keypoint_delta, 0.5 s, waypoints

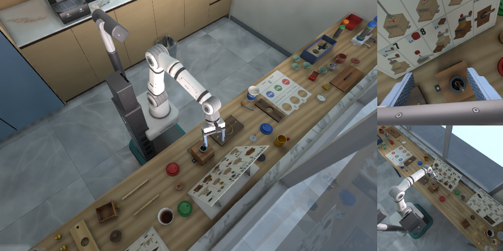R 143 985 472, 14 91 -38, -94 1 -33, 84. Base. Camera 1212, 1 87 50, 100 -1 0

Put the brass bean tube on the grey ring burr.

R500500500500500500500500500 B599501504
